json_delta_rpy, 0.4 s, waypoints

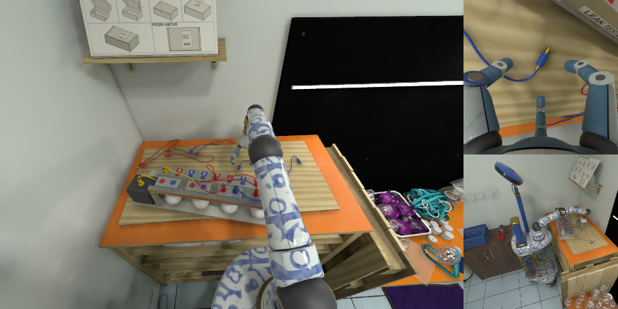R 655 71 912, -17 24 -96, 38 91 16, 91, tips 0 -58 147, 44 26 147, -45 26 147. Base. Head -3 46. Camera 21 147 1597, 70 -3 -72, -5 -100 0

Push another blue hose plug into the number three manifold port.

{"arm": {"position": {"x": -2.3, "y": 1.4, "z": -22.4}, "rotation": {"roll": 1.4, "pitch": 2.1, "yaw": -3.3}, "grip": 0.41, "thumb": {"thumb_x": 0.0, "thumb_y": 13.7, "thumb_z": -1.3}, "index": {"index_x": -16.7, "index_y": -9.9, "index_z": -13.6}, "middle": {"middle_x": 16.7, "middle_y": -9.9, "middle_z": -13.1}}, "head": {"pan": -0.1, "tilt": 0.0}}
